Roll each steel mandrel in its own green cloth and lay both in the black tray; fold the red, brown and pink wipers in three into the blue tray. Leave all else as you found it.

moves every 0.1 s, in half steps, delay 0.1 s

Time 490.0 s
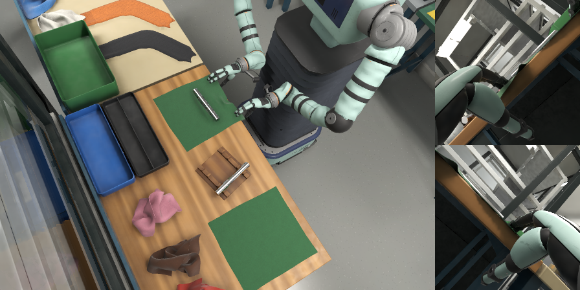C566 R523791452433564462444423469081t512493604i518588604m503589605e545743536 L549790415433564462555577532079t513507604i518415606m503415605e624740386

R509504507i500492502m500490501
R509504507i500492502m500490501
R510504506i500491502m500489501
R511504507
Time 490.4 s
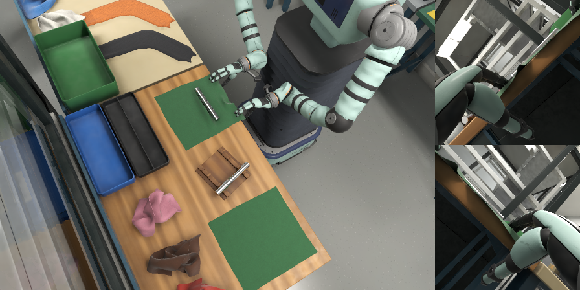C566 R525790452433563462445423469081t512493604i518588605m503588605e545743537 L549790415433564462555577532079t513507604i518415606m504415606e624740386

R510504508m500488501
R509504507i500491502
hold
R505504504i499490503m500488502 Lm500502500
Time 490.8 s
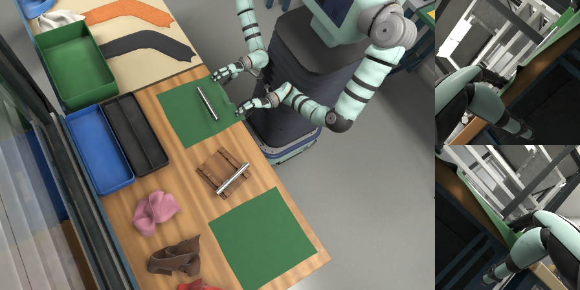C566 R526790453433563462445423469081t512493604i518587605m503588605e546744538 L549790415433564462555577532079t513507604i518415606m504415606e624740386

Rm500487502
Li500506501
Rm500487501
Rm500487501 Lm499502500
Ri499490502 Li500505501
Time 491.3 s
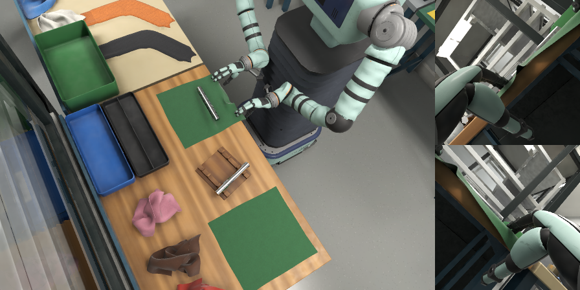C566 R527790453433563462445422469081t512493604i518586605m503587605e546744538 L549790415433563462555577532079t513507604i518416606m503415605e624740386

Rm501486501
R499504503t500504501i500497501m500496501 L499500498t500496501i500501500m500501500
R496498500502500496500t500509502i500496501m500497500 L493494497t500491502i500502501m500503500
R491492496m500497500 L490490494501500497500
R490488494502500496500 L489490493t500494501i500502500
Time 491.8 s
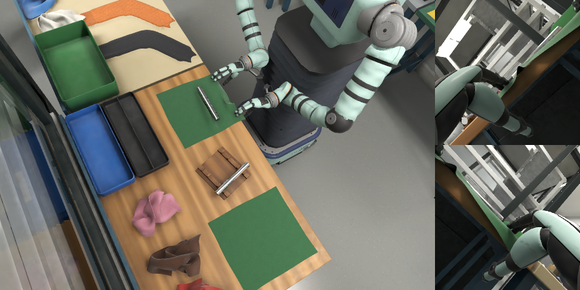C566 R526790453433564462444423468075t512498606i518585606m503586605e546744538 L548789414433564462555577532072t513502606i518417606m503417605e624739386

R490488494t500504500 L489490493t500495500i500502500m500502500
R490490494t500504500i500497501m500498500 L491488493t500505498i500497499m500502500
R491492493t500504500i500497501 L491490493t500503498i500501499m500504500
R490492494t500496499i500499499m500496500 L490494494t500502499
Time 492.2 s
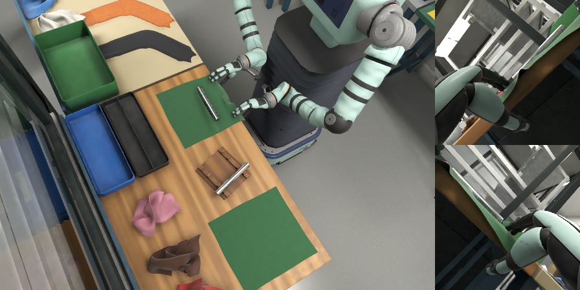C566 R523788452434565463443424468066t513504606i518582607m503583605e544742538 L545787413434565462556576532068t513499605i518417606m503419605e623738384

R490494494t500496499i500495499m500495500 L490496494t500497500i500503500m500504500
R490494494t500497499m500495500 L490494494t500497500i500504500
R490494494t500500499i500496498m500495500 L490494494t500496500i500504500m500504500
R492496495t500501499i500501499m500495500 L492494495
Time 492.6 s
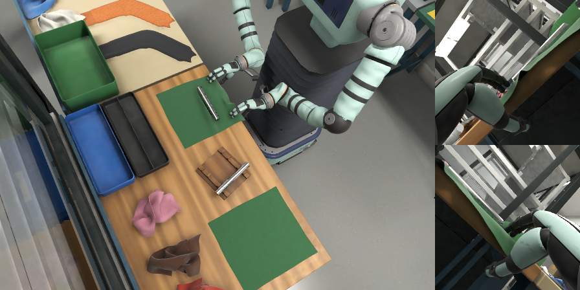C566 R521787450434565463443424468063t512501605i518575606m503578605e543742537 L543787411434565462556576532062t513498605i518422606m503424605e621737384

R496496498t500502500i500498500m500495500 L496494498t500496500i500504500m500504500
R497494499t500504500i500497500m500496500 L497494499i500504500
Rt500505500m500496500 Lt500496500i500504500m500504500
R500494500i500497500m500497500 L500494500i500504500
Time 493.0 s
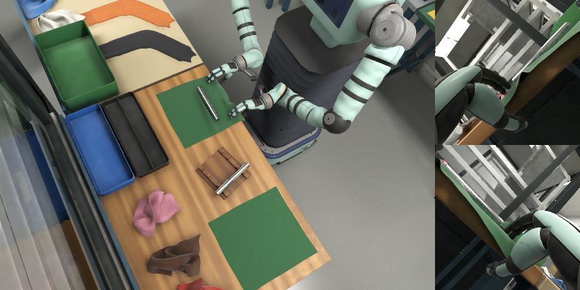C566 R520787450434565463443424468056t513504605i518573606m503572605e542741537 L541786411434565462556576532054t513494605i517427606m503428605e620736383

R500492500t500504500i500496500m500496500 L500494500t500496500i500504500m500504500
Rt500504500i500496500 L500494500t500499500i501500500m500501500
R500494500t500504500i500496500m500496500 L500494500t500494500i500503500m500503500
R503494501t500504500i500496500 L503494501t500496500i500504500m500503500
